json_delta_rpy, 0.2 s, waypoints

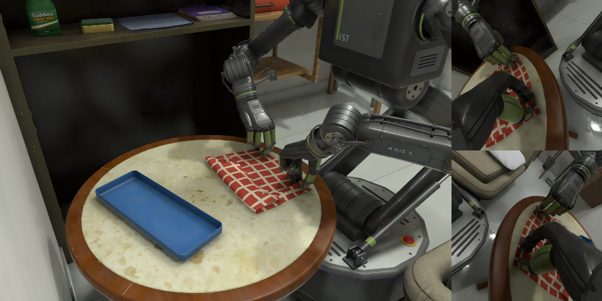R 337 -55 583, 1 1 -100, 0 100 1, 17, tips 15 30 125, 24 63 126, 7 62 126, -10 40 66, -21 39 60. L 337 117 583, 1 0 -100, 0 100 0, 15, tips 15 -32 125, 23 -61 126, 6 -63 125, -10 -40 66, -21 -40 59. Base. Camera 831 655 1087, -41 -76 -51, -88 48 -1

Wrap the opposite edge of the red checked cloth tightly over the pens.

{"right": {"position": {"x": -0.4, "y": 2.2, "z": -3.5}, "rotation": {"roll": 0.2, "pitch": 0.2, "yaw": 0.0}, "grip": 0.07, "thumb": {"thumb_x": 0.0, "thumb_y": 6.5, "thumb_z": 0.0}, "index": {"index_x": 0.0, "index_y": -5.0, "index_z": 0.0}, "middle": {"middle_x": 0.0, "middle_y": -6.0, "middle_z": 0.0}, "ring": {"ring_x": 0.0, "ring_y": 0.1, "ring_z": 0.0}, "little": {"little_x": 0.3, "little_y": -0.1, "little_z": 0.0}}, "left": {"position": {"x": 0.1, "y": -0.6, "z": -3.6}, "rotation": {"roll": 0.4, "pitch": 0.4, "yaw": 0.0}, "grip": 0.04, "thumb": {"thumb_x": 0.0, "thumb_y": -6.6, "thumb_z": -0.6}, "index": {"index_x": 0.1, "index_y": 6.5, "index_z": -0.6}, "middle": {"middle_x": 0.0, "middle_y": 5.0, "middle_z": 0.0}, "ring": {"ring_x": -0.1, "ring_y": 0.0, "ring_z": -0.4}, "little": {"little_x": -0.4, "little_y": -0.1, "little_z": -0.8}}, "base": {"forward": 0.0, "left": -0.1, "turn_left": 0.0}}
